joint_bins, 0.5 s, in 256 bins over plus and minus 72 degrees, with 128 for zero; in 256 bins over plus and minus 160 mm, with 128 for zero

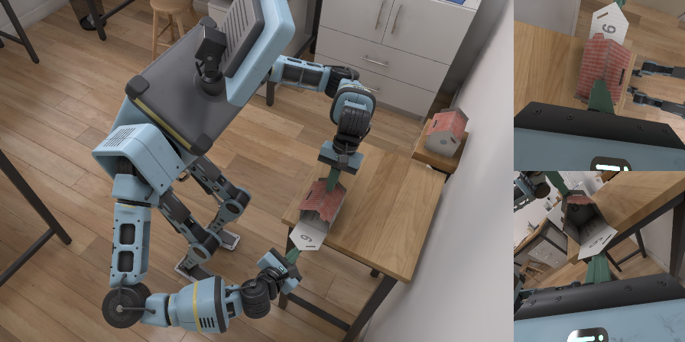R joints 63 55 -39 106 -57 52 -49, 493 -158 16, 12 94 -31, 92 -22 -32, 0. L joints 112 25 -64 102 89 -91 -16, 503 27 107, 0 -37 -93, -100 0 0, 0. Torso joints 307. Base. Camera 629 -643 1006, -30 54 -79, 87 48 0

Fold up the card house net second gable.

142 122 120 137 115 121 152 0 128 128 128 128 128 128 128 1 128 128 128 128
